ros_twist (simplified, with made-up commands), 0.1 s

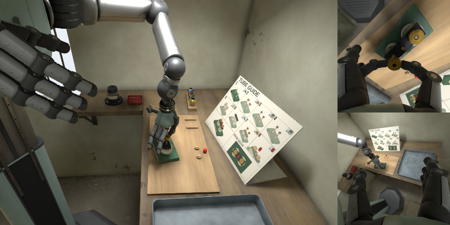R 440 -48 571, 35 71 -61, 82 -55 -17, 126, tips 0 -75 145, 23 74 147, 0 74 147, -23 74 147. L 374 369 102, 0 0 -100, 12 99 0, 24, tips 0 23 128, 23 -78 145, 0 -18 130, -23 -79 144. Base. Camera 707 -227 695, -40 73 -56, 87 49 3

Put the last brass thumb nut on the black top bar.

right_twist: {linear: {x: -0.004, y: 0.004, z: 0.001}, angular: {x: 0.00, y: 0.00, z: 0.00}}
right_gripper: {position: 0.126}
right_thumb: {thumb_x: 0.000, thumb_y: 0.000, thumb_z: 0.000}
right_index: {index_x: 0.000, index_y: 0.000, index_z: 0.000}
right_middle: {middle_x: 0.000, middle_y: 0.000, middle_z: 0.000}
right_ring: {ring_x: 0.000, ring_y: 0.000, ring_z: 0.000}
left_twist: {linear: {x: 0.000, y: 0.000, z: 0.000}, angular: {x: 0.00, y: 0.00, z: 0.00}}
left_gripper: {position: 0.009}
left_thumb: {thumb_x: 0.000, thumb_y: 0.000, thumb_z: 0.000}
left_index: {index_x: 0.000, index_y: 0.000, index_z: 0.000}
left_middle: {middle_x: 0.000, middle_y: 0.000, middle_z: 0.000}
left_ring: {ring_x: 0.000, ring_y: 0.000, ring_z: 0.000}
cmd_vel: {linear: {x: 0.000, y: 0.000}, angular: {z: 0.00}}
